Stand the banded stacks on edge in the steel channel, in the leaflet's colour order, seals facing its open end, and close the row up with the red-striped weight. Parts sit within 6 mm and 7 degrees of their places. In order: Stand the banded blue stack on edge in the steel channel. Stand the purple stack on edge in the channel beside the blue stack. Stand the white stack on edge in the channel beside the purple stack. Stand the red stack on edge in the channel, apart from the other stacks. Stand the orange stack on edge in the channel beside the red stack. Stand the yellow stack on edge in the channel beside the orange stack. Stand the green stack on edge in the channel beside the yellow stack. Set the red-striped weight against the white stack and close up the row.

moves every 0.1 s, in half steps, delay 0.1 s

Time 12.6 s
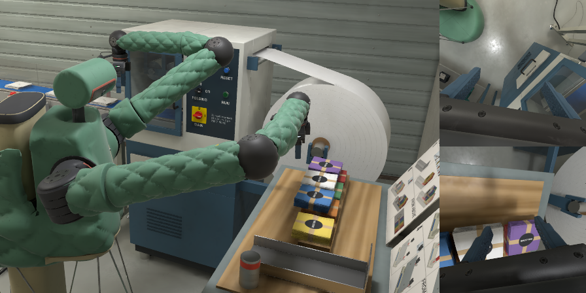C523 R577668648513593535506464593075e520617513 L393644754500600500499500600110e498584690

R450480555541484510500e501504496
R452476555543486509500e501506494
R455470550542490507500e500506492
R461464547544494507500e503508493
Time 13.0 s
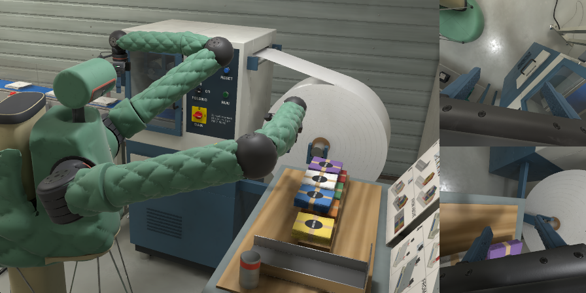C523 R567664662502577564499436577075e518614509 L393644754500600500499500600110e498584690

R468458542546498507500e502508489
R477454536546502505500e500504490
R486452530546508505500e502510489
R496452521544514503500e501510487
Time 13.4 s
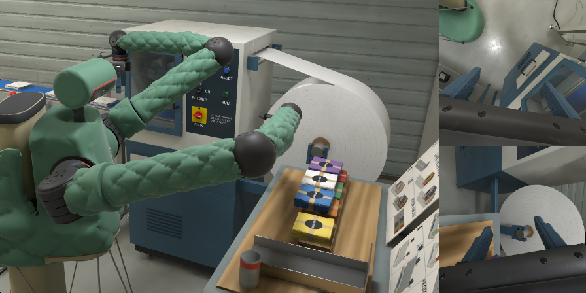C523 R563656670501555583501417555075e517612506 L393644754500600500499500600110e498584690

R507456513542520503500e501510487
R517458505540526504500e502510489
R524464499535530503500e502510491
R529470492531534504500e503510495
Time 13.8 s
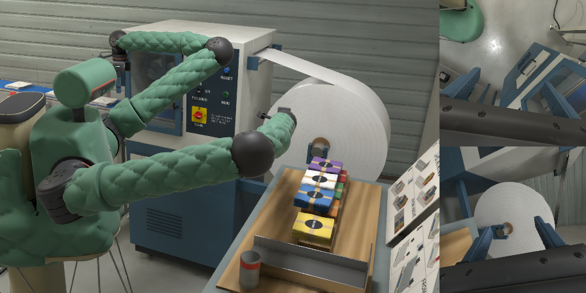C523 R566647672517526595510404525075e515610502 L393644754500600500499500600110e498584690

R532476489528538506500e502506500
R534486485524542509500e503506505
R532494479521544512500e506510509
R529504473517544513500e506510511
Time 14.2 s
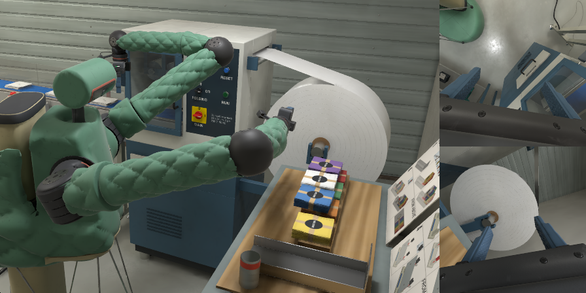C523 R573644670540513591519402505075e515609502 L393644754500600500499500600110e498584690

R526512470515546513500e506506517
R523518464511546514500e505502522
R518526457509546514500e505500522
R514530452505546513500e505500522
